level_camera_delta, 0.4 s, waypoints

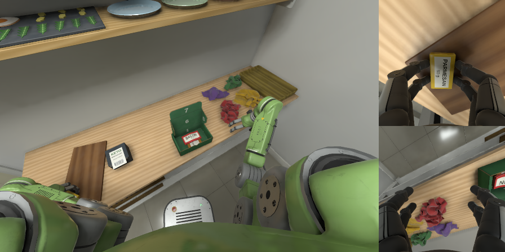R 314 644 429, -11 97 23, -99 -9 -13, 110, tips 18 -63 147, 18 63 147, -18 63 147, -18 -63 147. L -642 774 65, 0 100 0, 30 0 95, 47, tips 18 32 146, 18 -30 146, -18 -31 146, -18 31 146. Base. Camera 1662, 0 83 56, 100 0 0

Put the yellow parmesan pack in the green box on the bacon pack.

R500500500500500500499i500499500m500500500r500501500 L501497500500500500480t500489498i500514497m500515497r500485497 B500500500
